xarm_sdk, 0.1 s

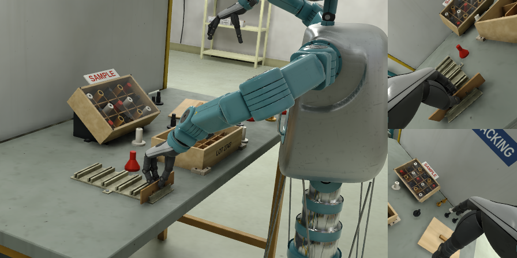R 452 -350 348, 0 0 -100, 100 0 0, 96, tips 15 -12 123, 21 106 124, 4 106 125. L 424 350 39, 0 0 -100, -98 17 0, 0, tips 15 -41 124, 23 -55 125, 6 -55 125. Base. Camera -40 1622 628, 27 -91 -30, -95 -31 8
right.set_servo_cartesian([452.2, -350.1, 347.6, -180.0, 0.0, 90.0])
right.set_gripper_position(850)
right.move_thumb(15.0, -12.0, 123.1)
right.move_index(21.2, 105.6, 124.3)
right.move_middle(4.0, 106.3, 125.3)
left.set_servo_cartesian([423.6, 349.7, 38.8, -180.0, 0.0, -100.0])
left.set_gripper_position(0)
left.move_thumb(15.0, -41.3, 124.3)
left.move_index(23.3, -54.6, 125.5)
left.move_middle(6.2, -54.8, 125.1)
base.move(0.0, 0.0, 0.0)

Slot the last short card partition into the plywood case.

right.set_servo_cartesian([452.2, -350.2, 347.7, -180.0, 0.0, 90.1])
left.set_servo_cartesian([423.7, 349.6, 38.9, -180.0, 0.0, -100.1])
left.move_thumb(17.2, -60.6, 116.0)
left.move_index(21.2, -44.0, 121.1)
left.move_middle(5.5, -45.6, 120.6)
